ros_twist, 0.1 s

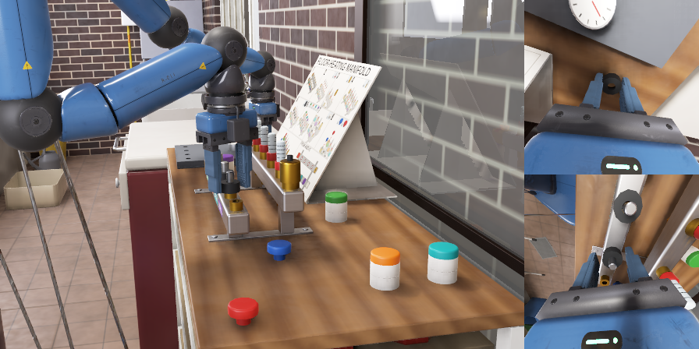R 372 -113 989, 1 0 -100, 91 41 0, 48. L 551 525 916, 0 0 -100, -17 99 0, 33. Base. Camera 245 -1114 1261, 17 95 -25, 98 -19 -2

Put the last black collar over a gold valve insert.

right_twist: {linear: {x: -0.001, y: -0.001, z: 0.033}, angular: {x: 0.00, y: 0.00, z: 0.00}}
right_gripper: {position: 0.048}
left_twist: {linear: {x: -0.003, y: -0.011, z: 0.041}, angular: {x: 0.00, y: 0.00, z: 0.00}}
left_gripper: {position: 0.000}
cmd_vel: {linear: {x: 0.000, y: 0.000}, angular: {z: 0.00}}
